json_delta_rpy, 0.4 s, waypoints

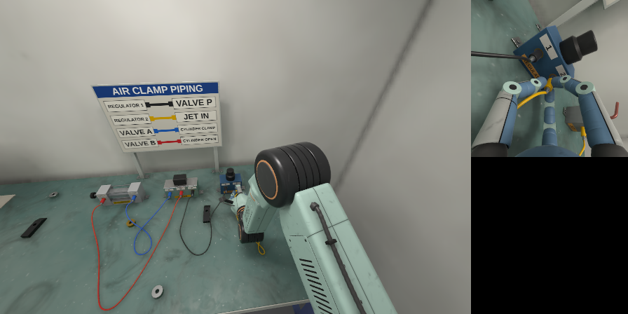R 608 119 898, 96 4 -29, 18 -86 48, 10, tips 0 -14 146, 12 5 145, -11 7 146. Base. Head -7 38. Camera 59 199 1522, 79 -10 -61, -13 -99 0

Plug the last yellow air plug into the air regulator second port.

{"arm": {"position": {"x": 3.8, "y": -0.6, "z": 0.2}, "rotation": {"roll": -0.1, "pitch": 0.0, "yaw": -0.1}, "grip": 0.00, "thumb": {"thumb_x": 0.0, "thumb_y": 13.9, "thumb_z": -7.3}, "index": {"index_x": -16.6, "index_y": -8.4, "index_z": -10.3}, "middle": {"middle_x": 17.4, "middle_y": -10.1, "middle_z": -11.2}}, "base": {"forward": 0.2, "left": 0.0, "turn_left": 0.0}}
